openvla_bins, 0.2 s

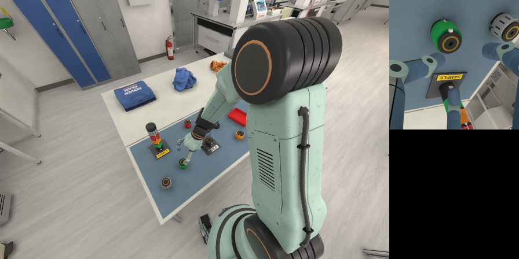R -45 132 679, -37 70 61, -83 4 -55, 58, tips 0 -21 146, 39 22 146, -39 22 146. Base. Camera 730, 0 -62 -79

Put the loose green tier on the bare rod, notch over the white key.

129 138 141 128 128 128 105 128 128 128 128 128 128 128 128 128 128 128 128
